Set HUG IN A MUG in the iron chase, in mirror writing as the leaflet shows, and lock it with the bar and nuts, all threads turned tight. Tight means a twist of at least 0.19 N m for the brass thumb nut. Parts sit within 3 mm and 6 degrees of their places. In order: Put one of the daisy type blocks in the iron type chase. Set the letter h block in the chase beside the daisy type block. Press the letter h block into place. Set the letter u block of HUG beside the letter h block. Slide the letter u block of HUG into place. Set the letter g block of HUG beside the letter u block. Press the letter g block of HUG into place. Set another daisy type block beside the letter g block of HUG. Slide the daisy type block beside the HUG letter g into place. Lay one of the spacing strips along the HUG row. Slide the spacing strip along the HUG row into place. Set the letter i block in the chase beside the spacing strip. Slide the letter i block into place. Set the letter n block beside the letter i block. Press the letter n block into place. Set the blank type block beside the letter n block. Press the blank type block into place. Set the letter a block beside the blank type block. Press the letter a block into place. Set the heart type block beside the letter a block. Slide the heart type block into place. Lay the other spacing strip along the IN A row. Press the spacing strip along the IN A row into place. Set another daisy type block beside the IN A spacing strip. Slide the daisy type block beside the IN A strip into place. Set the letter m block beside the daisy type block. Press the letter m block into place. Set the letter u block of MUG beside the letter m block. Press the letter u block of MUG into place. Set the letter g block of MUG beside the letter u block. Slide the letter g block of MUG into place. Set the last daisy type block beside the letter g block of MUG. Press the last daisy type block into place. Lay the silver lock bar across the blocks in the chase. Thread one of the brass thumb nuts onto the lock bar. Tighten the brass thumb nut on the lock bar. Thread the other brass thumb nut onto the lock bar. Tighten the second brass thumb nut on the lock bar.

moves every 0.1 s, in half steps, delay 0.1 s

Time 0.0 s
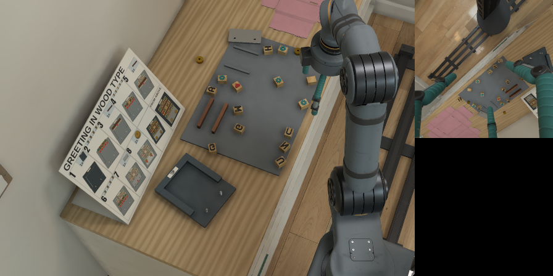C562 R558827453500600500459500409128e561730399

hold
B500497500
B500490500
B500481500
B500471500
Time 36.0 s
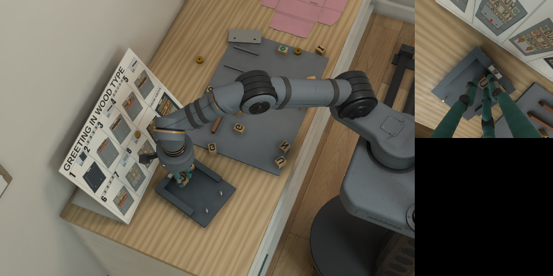C562 R458901430500600500421500561027e512805440

hold
hold
R500500500500500500510
R500500500500500500505
hold
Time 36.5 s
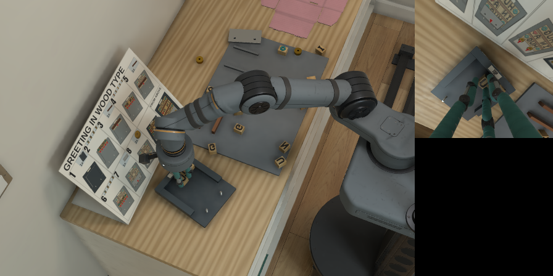C562 R458901430500600500421500561027e512805441

hold
R502494501
R503484499
R507480495
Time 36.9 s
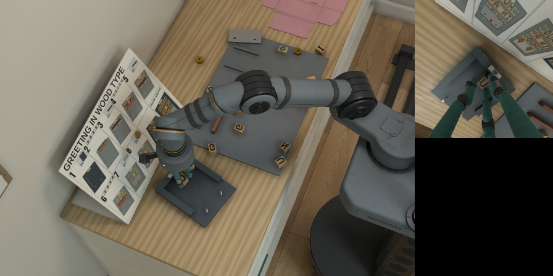C562 R458900430500600500421500561032e512805441

R516484486
R528490476
R540498466
R538506465
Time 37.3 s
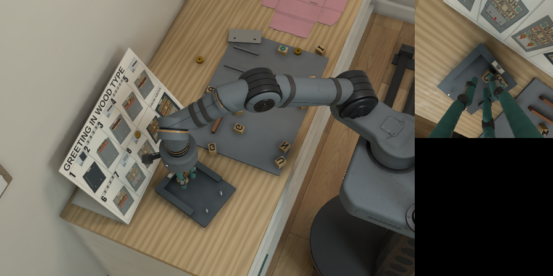C562 R462897427500600500421500561032e515801440

R525516477
R510518489
R500516500
R496512504
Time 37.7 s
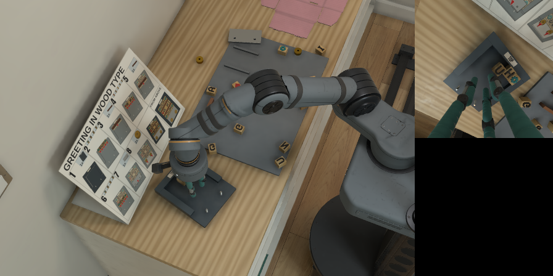C562 R467899422500600500421500561032e518800437

R491506509
R487500512
R485498512
R488500510
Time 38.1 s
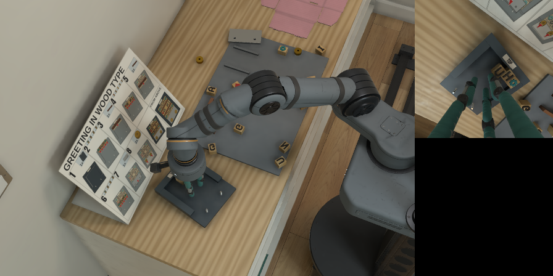C562 R466901423500600500421500561032e517801438

R493500505
R497500501
R504500496
R507500495
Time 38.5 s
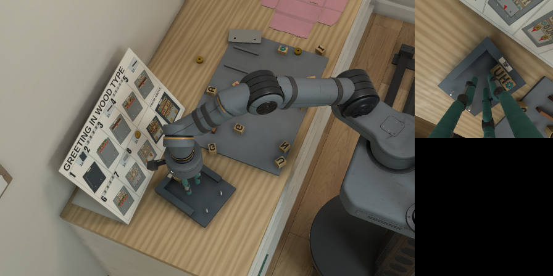C562 R464901425500600500421500561031e515802438

R504500496
R501500498500502500500
hold
hold
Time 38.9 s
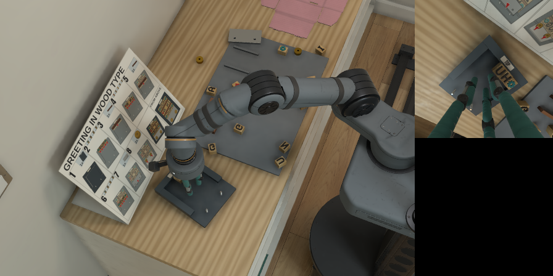C562 R465901424500600500421500562032e516802438

R500478500
R502456501500498500500
R503446504500492500500
R504448509500482500512
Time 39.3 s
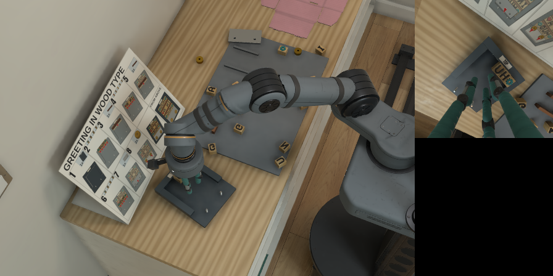C562 R465896424500600500421500561032e517799438

R509464518500460500500
R514482530501438498500
R520494539501416498500
R524500546500402500500
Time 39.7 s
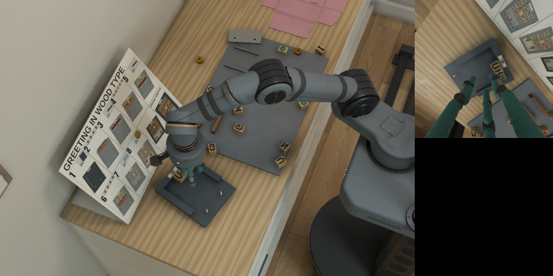C562 R467888428500600500407500536044e521793441

R526500547500396500500
R525500548500392500500
R523502548500392500500
R525506548500392500500e521496533
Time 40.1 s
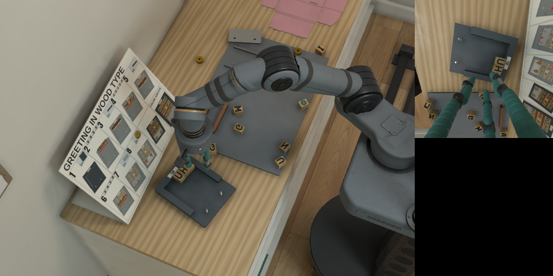C562 R473888438500600500409500459044e525790448

R525510548500394500500
R525514548500396500500
R521516542501404498500
R519516534501418498500
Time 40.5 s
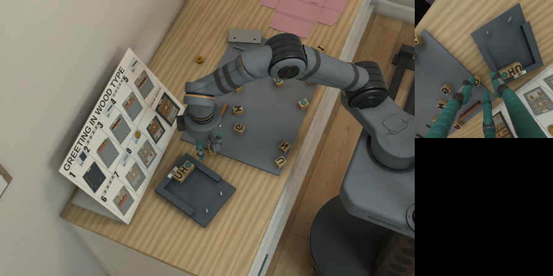C562 R478890449499600500468500405044e530788455

R514512525500442500500
R508508515500464500500
R504504509501484498500
hold
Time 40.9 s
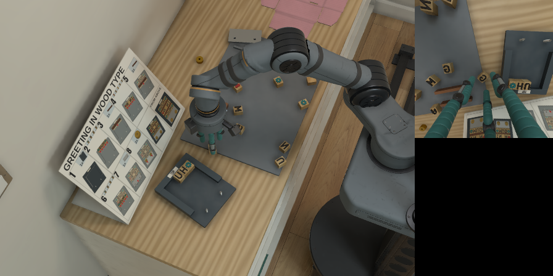C562 R481893454500600500514500401044e532788458

R498500499500500500500
hold
hold
R500512500
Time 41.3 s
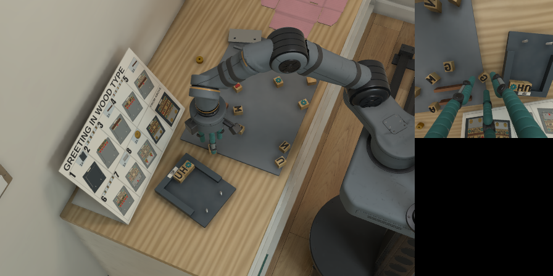C562 R481893455500600500516500401044e531788458

R497526501
R497534501
R499536502500500500492
R500528500
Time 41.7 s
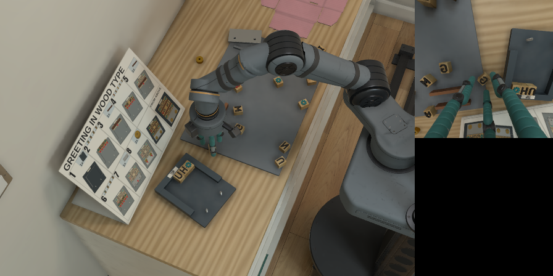C562 R481899455500600500516500401044e529791458

R500518500
hold
hold
hold
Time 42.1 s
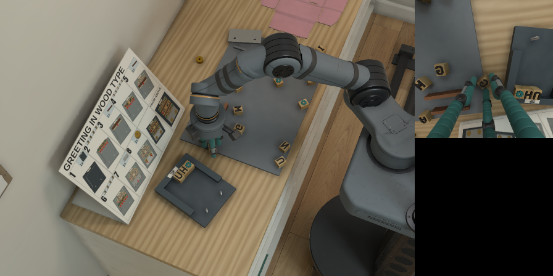C562 R481902455500600500516500401036e528793458

R500500500500500500485
hold
hold
hold
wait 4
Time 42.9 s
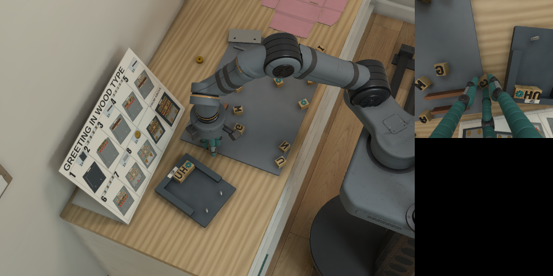C562 R481902455500600500516500401027e528793458

hold
hold
R500478500
R500456500500502500500
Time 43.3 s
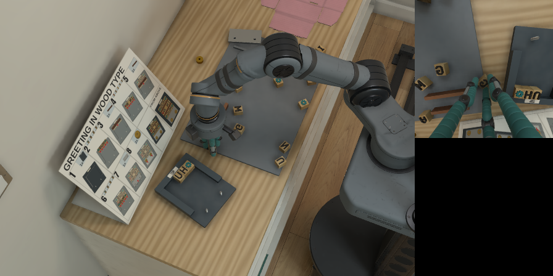C562 R481901455500600500516500401027e528793458

R499442497500506500500
R495440493500516500500
R486456484501536498500
R478478473501560498500
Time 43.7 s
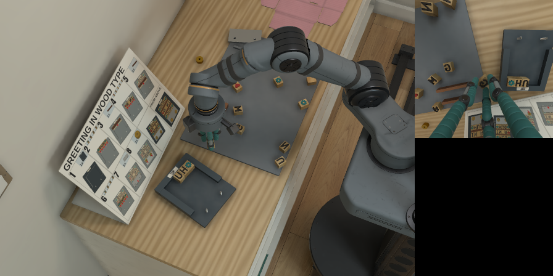C562 R480889454499600500506500400027e532787458

R468492461500582500500e478518478
R462498456500598500500
R461500453500606500500
R459502452500608500500
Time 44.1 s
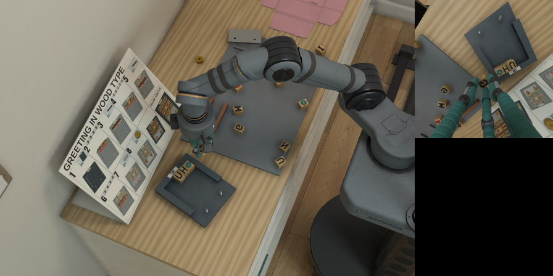C562 R473887446501600500443500418027e527790453

R457504451502608501500
R459506452502608501500
R459512452501610503500
R459518452501608503500
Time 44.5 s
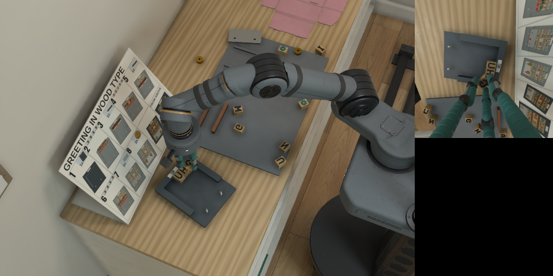C562 R463888435501600500401501487027e519794445

R464518457499596502500
R469518464499582502500e476534477
R479514476499560502500
R488508485500536500500
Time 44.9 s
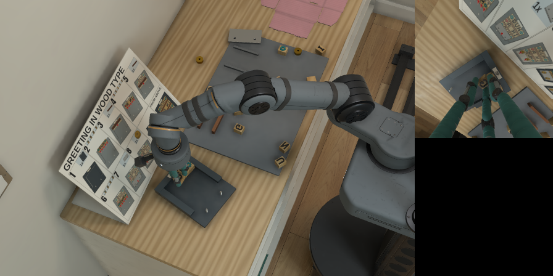C562 R456892426501600500415500553027e512801438

R494502495500516500500
hold
R500500500
hold
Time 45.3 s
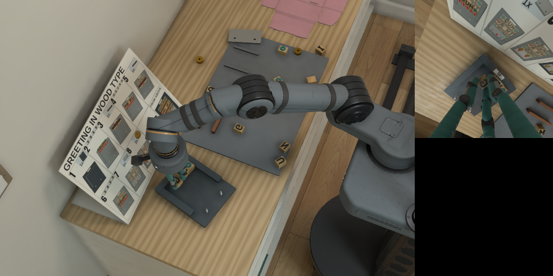C562 R455893425500600500421500562027e510804437

R500502500
R500510500500502500500
R500520500
R498528499
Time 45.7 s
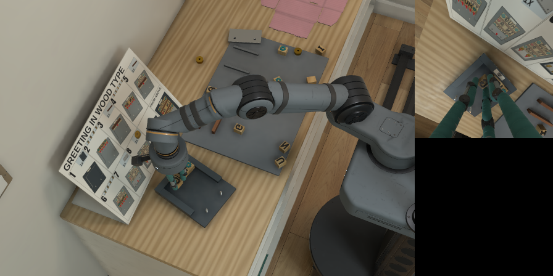C562 R455894425500600500422500562027e510804437

R498530499
R502522501
R503514504
R502508505
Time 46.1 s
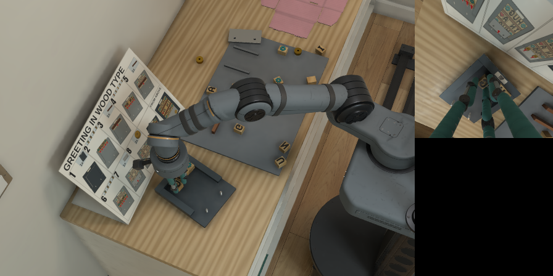C562 R455900425500600500422500562027e509807437

hold
hold
hold
R500500500500500500510
R500500500500500500505
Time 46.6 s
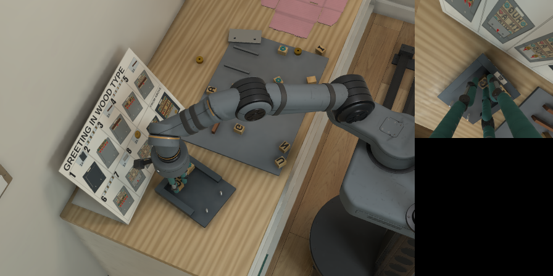C562 R455901425500600500422500562027e509807437

hold
hold
R500494500
R500484500500498500500
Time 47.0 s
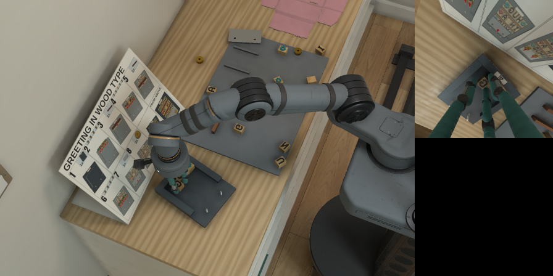C562 R455901425500600500422500562032e509807437

R506480496
R518482487
R531490475
R539498464
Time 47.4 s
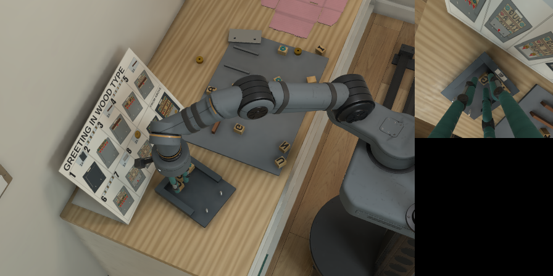C562 R457897424500600500421500562032e511804437

R536506464
R525516477
R513520493
R502518501500500500500
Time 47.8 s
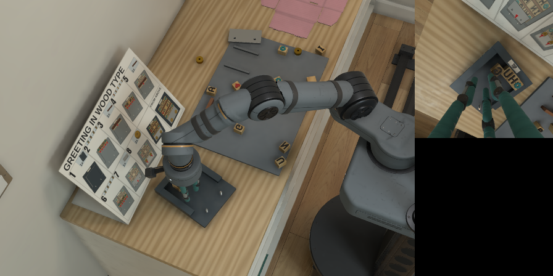C562 R464898417500600500421500562032e515801434

R494510504
R489504508
R487502512
R487500512
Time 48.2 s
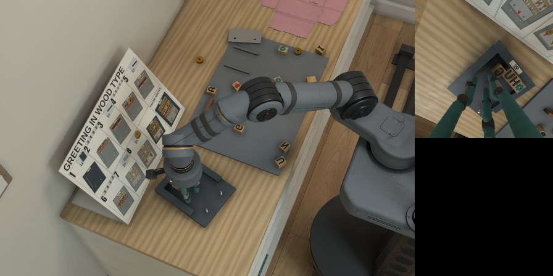C562 R463901418500600500421500562032e515803434

R488500510
R491500504
R497500501
R504500497
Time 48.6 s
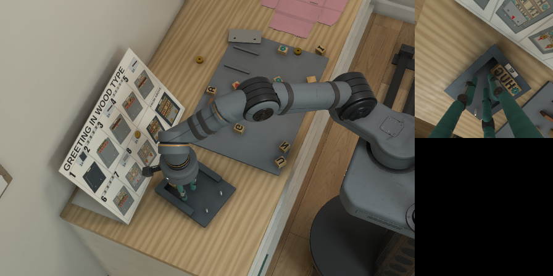C562 R461901420500600500421500562031e513804435

R507500495
hold
hold
hold
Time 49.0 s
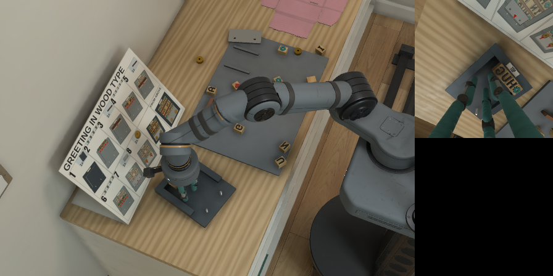C562 R462901419500600500421500562032e514804435

R500478500
R502454501
R507440508
R515440519500502500512
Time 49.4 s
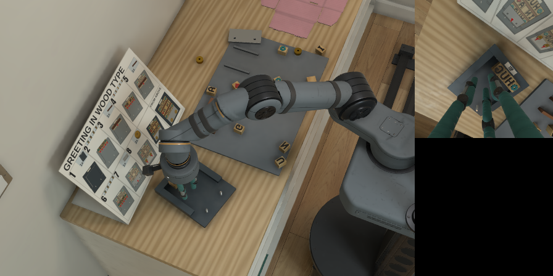C562 R462896419500600500421500562032e515801435

R529456540501506498500
R546476559501508498500
R559490577500510500500
R568496591498512499500e562468567
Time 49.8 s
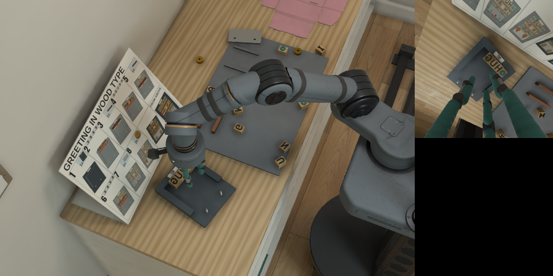C562 R468886428500600500424499564044e522792441

R575498596499514497500e562474567
R575500596501514498500
R573500595501514498500
R573500595499514497500
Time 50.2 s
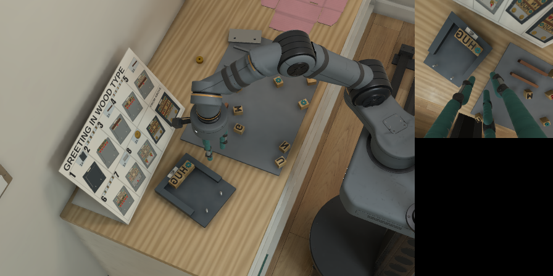C562 R484886448499600500430499572044e537785455

R575500596499512497500
R575500596501512498500
R573500595501514498500
R573500595501514498500
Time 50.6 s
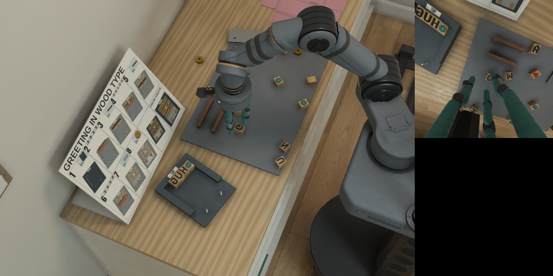C562 R501886469499600500438500578044e550779468

R572504597501512498500
R575508596500512500500
R575514596500514500500
R571520594501514498500e544506547
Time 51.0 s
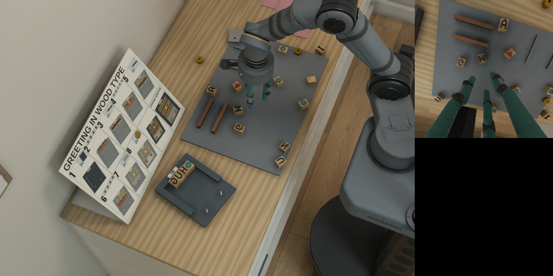C562 R517887490499600500446500584044e562776478

R564522586501512498500e536512545
R557522574501510498500e529512540
R539516551
R522510531502504501500
